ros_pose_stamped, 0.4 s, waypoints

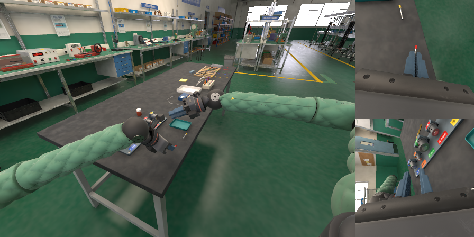R 702 -249 139, 39 83 -40, 27 -52 -81, 21. L 593 -196 46, 17 -64 -75, -96 -29 3, 3. Camera 143 -40 493, 78 -33 -53, -39 -92 0
right_pose: {position: {x: 0.7018, y: -0.2487, z: 0.1390}, orientation: {x: -0.836, y: -0.021, z: -0.244, w: 0.492}}
right_gripper: {position: 0.0213}
left_pose: {position: {x: 0.5930, y: -0.1962, z: 0.0460}, orientation: {x: 0.754, y: -0.553, z: 0.276, w: 0.222}}
left_gripper: {position: 0.0034}

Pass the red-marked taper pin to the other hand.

right_pose: {position: {x: 0.7077, y: -0.2294, z: 0.1318}, orientation: {x: -0.834, y: -0.016, z: -0.242, w: 0.496}}
left_pose: {position: {x: 0.6539, y: -0.1811, z: 0.0802}, orientation: {x: 0.739, y: -0.471, z: 0.372, w: 0.306}}
left_gripper: {position: 0.0001}
